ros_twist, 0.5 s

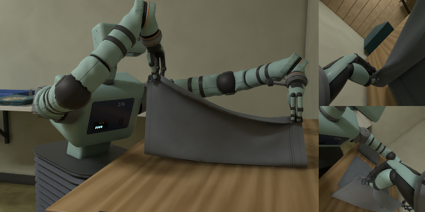R 431 -19 258, 0 0 -100, -33 94 0, 0, tips 11 35 104, 18 46 105, 4 48 105. L 752 241 138, 14 -20 -97, -57 78 -25, 1, tips 12 -28 104, 18 -43 106, 3 -41 106. Base. Camera 1259 -774 325, -73 67 -14, 68 73 0

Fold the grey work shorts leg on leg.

right_twist: {linear: {x: -0.025, y: 0.030, z: -0.004}, angular: {x: 0.00, y: 0.00, z: 0.08}}
right_gripper: {position: 0.000}
right_thumb: {thumb_x: 0.000, thumb_y: 0.000, thumb_z: 0.000}
right_index: {index_x: 0.000, index_y: 0.000, index_z: 0.000}
right_middle: {middle_x: 0.000, middle_y: 0.000, middle_z: 0.000}
left_twist: {linear: {x: -0.011, y: 0.014, z: -0.015}, angular: {x: 0.00, y: 0.00, z: 0.00}}
left_gripper: {position: 0.000}
left_thumb: {thumb_x: 0.000, thumb_y: 0.000, thumb_z: 0.000}
left_index: {index_x: 0.000, index_y: 0.000, index_z: 0.000}
left_middle: {middle_x: 0.000, middle_y: 0.000, middle_z: 0.000}
cmd_vel: {linear: {x: 0.000, y: 0.000}, angular: {z: 0.000}}
